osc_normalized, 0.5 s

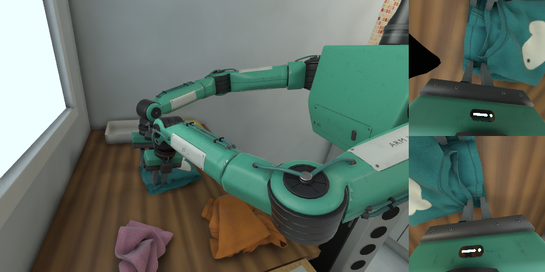R 750 -148 806, 8 12 -99, 94 31 12, 18. L 693 -34 810, 17 -16 -97, -93 -35 -11, 18. Base. Camera 642 512 1227, -15 -90 -41, -99 13 8

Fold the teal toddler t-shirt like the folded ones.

[0.112, 0.035, 0.011, 0.013, -0.054, 0.003, 0.68, 0.106, 0.039, 0.010, 0.014, -0.057, 0.000, 0.66, 0.000, 0.000, 0.000]
